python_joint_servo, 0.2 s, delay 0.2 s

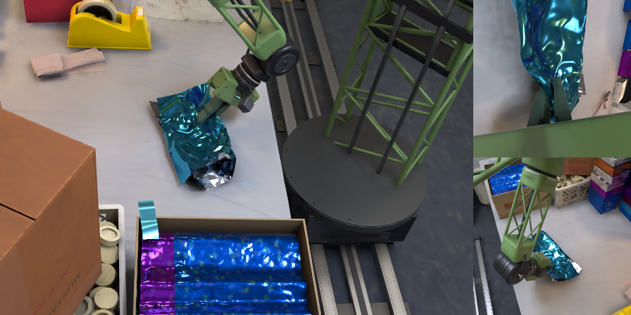R joints 13 84 134 9 -77 99, 635 -168 764, 58 -28 -76, 68 -34 65, 8. Torso joints 938. Base. Camera 1455 486 1821, -56 -37 -74, -65 75 13
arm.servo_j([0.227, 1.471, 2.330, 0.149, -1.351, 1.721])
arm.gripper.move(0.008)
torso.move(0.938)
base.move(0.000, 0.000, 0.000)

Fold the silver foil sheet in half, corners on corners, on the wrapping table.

arm.servo_j([0.196, 1.600, 2.326, 0.220, -1.749, 1.758])
arm.gripper.move(0.006)
